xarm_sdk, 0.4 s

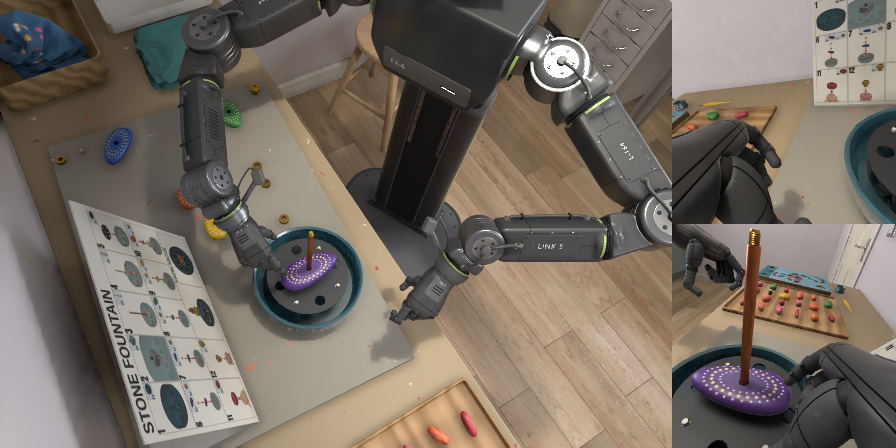R 546 -52 130, -38 29 -88, 60 80 1, 48, tips 13 -2 105, 13 80 105, 6 37 63, -8 34 56, -18 33 50. L 499 187 136, 13 -42 -90, -98 -18 -6, 31, tips 13 -7 97, 14 -65 91, 5 -37 62, -8 -33 55, -18 -33 50. Base. Camera 884 227 1068, -43 -21 -88, -55 83 7
right.set_servo_cartesian([546.0, -51.7, 130.3, 179.6, -28.8, 143.0])
right.set_gripper_position(505)
right.move_thumb(12.9, -1.9, 104.7)
right.move_index(12.5, 80.2, 105.3)
right.move_middle(5.6, 36.8, 62.6)
right.move_ring(-8.0, 33.6, 55.7)
right.move_little(-17.9, 32.8, 50.0)
left.set_servo_cartesian([499.1, 186.8, 135.7, -176.2, -25.5, -81.5])
left.set_gripper_position(332)
left.move_thumb(13.1, -6.8, 97.3)
left.move_index(13.8, -64.6, 91.4)
left.move_middle(5.5, -37.1, 62.0)
left.move_ring(-8.4, -33.5, 55.3)
left.move_little(-18.1, -32.9, 50.2)
base.move(0.0, 0.0, 0.0)

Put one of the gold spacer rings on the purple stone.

right.set_servo_cartesian([523.0, -184.3, 135.2, 177.0, -27.3, 118.4])
right.set_gripper_position(501)
right.move_thumb(12.8, -1.8, 104.8)
right.move_index(12.6, 80.4, 105.3)
right.move_middle(5.6, 36.8, 61.8)
right.move_little(-17.4, 32.7, 49.4)
left.set_servo_cartesian([448.1, 48.3, 137.2, -177.3, -26.8, -89.2])
left.set_gripper_position(255)
left.move_thumb(12.8, -12.0, 93.4)
left.move_index(13.7, -58.0, 90.5)
left.move_middle(5.5, -36.6, 61.8)
left.move_ring(-8.4, -33.4, 54.7)
left.move_little(-18.1, -32.9, 49.7)
